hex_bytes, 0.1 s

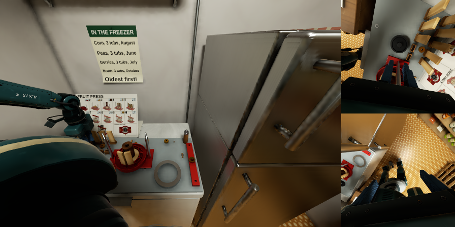R 288 70 22, -1 100 0, 77 1 -64, 110. L -382 404 372, 0 100 0, -13 0 99, 25. Base. Head 34 34. Camera 586, 0 55 83, 100 0 0

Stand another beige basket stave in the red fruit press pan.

8008008008008008000009008DB8228017F685BC4F800800800800800
